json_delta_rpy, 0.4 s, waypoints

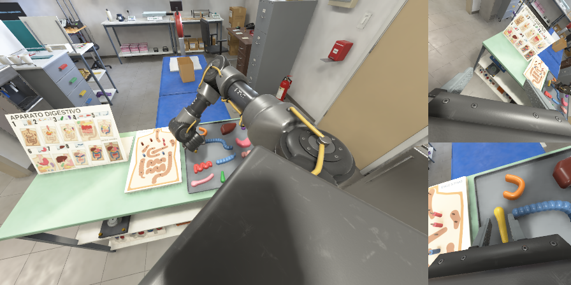R 527 -397 898, 51 -43 -74, -65 -76 0, 36. L 375 432 1213, 72 -30 -63, -13 -95 29, 110. Base. Head -50 49. Camera 100 -59 1491, 42 -51 -75, -77 -64 0

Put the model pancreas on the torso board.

{"right": {"position": {"x": 1.1, "y": -1.6, "z": -33.1}, "rotation": {"roll": 0.1, "pitch": 0.0, "yaw": 0.0}}, "left": {"position": {"x": 0.1, "y": -0.5, "z": 0.2}}}
